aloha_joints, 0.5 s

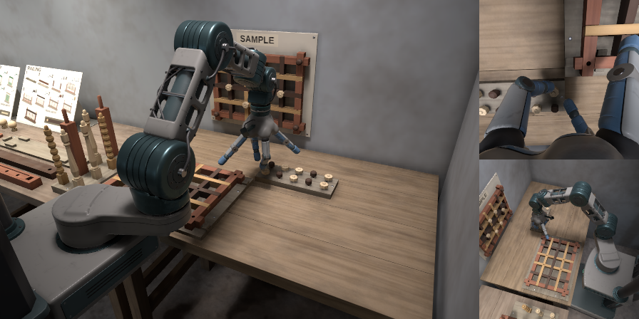R joints 61 -65 36 89 0 55 -45, 576 -111 876, -1 0 -100, 65 76 0, 31, tips 0 -25 157, 124 0 138, 0 25 157, -124 0 138. Torso joints 571. Base. Camera -240 -612 1410, 71 51 -48, 56 -82 -3
[1.062, -1.137, 0.631, 1.554, -0.007, 0.966, -0.784, 0.20, 0.000, -0.025, 0.157, 0.124, 0.000, 0.138, 0.000, 0.025, 0.157, -0.124, 0.000, 0.138, 0.571, 0.000, 0.000, 0.000]

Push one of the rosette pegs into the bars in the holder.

[1.042, -1.088, 0.695, 1.501, 0.002, 0.946, -0.850, 0.19, 0.000, -0.025, 0.157, 0.124, 0.000, 0.138, 0.000, 0.025, 0.157, -0.124, 0.000, 0.138, 0.571, 0.000, 0.000, 0.000]
